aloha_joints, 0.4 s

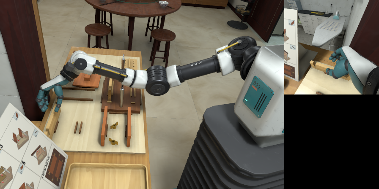R joints 54 19 55 37 -67 14, 704 -323 119, 14 53 -84, 97 -26 0, 32, tips 15 24 124, 21 70 125, 4 71 125, -13 71 122, -28 73 109. Torso joints 393. Base. Camera 626 410 777, -29 -72 -63, -95 30 10
[0.941, 0.324, 0.956, 0.641, -1.178, 0.248, 0.33, 0.015, 0.024, 0.124, 0.021, 0.070, 0.125, 0.004, 0.071, 0.125, -0.013, 0.071, 0.122, -0.028, 0.073, 0.109, 0.393, 0.000, 0.000, 0.000]

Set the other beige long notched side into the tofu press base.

[0.923, 0.319, 0.885, 0.664, -1.105, 0.196, 0.33, 0.015, 0.023, 0.124, 0.021, 0.070, 0.125, 0.004, 0.071, 0.125, -0.013, 0.071, 0.122, -0.028, 0.073, 0.109, 0.393, 0.000, 0.000, 0.000]
